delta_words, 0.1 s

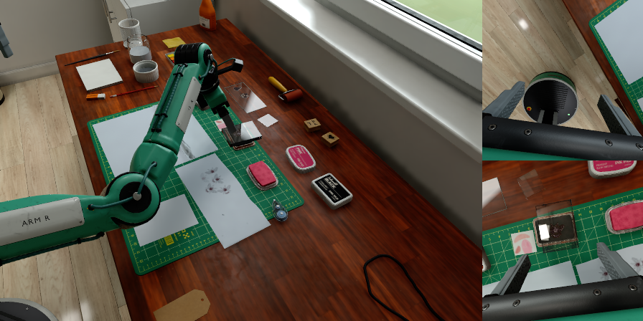R -43 631 781, 33 94 12, 38 -1 -93, 100. L -607 422 781, 0 100 0, 95 0 -31, 110. Camera 746, 0 72 69, 100 0 0

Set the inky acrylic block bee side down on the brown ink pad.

R left 19 up 19 near 7 tipaway 0 L right 0 tipaway 0
